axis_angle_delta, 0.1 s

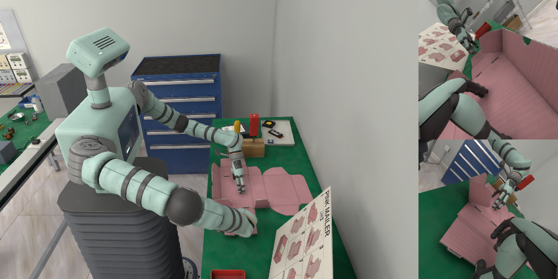R 466 -100 853, 1 12 -99, 11 99 12, 28, tips 13 13 90, 13 70 91, 5 36 63. L 454 154 843, 2 -2 -100, -28 96 -2, 81, tips 14 7 102, 18 -89 104, 4 -90 105. Base. Camera 443 -852 1745, -9 83 -55, 100 6 -6

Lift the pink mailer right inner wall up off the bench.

right position: 0.0 0.2 -1.6; gripper: 3.1; thumb: -0.1 -0.4 0.1; index: 0.0 0.0 0.0; middle: 0.1 0.0 0.0
left position: -0.2 0.1 -1.2; rotation: 0.73 0.68 -0.09 1.2; gripper: 8.0; thumb: 0.0 -0.2 0.0; index: 0.0 0.0 0.0; middle: 0.1 0.0 0.1
base: 0.0 0.0 0.0
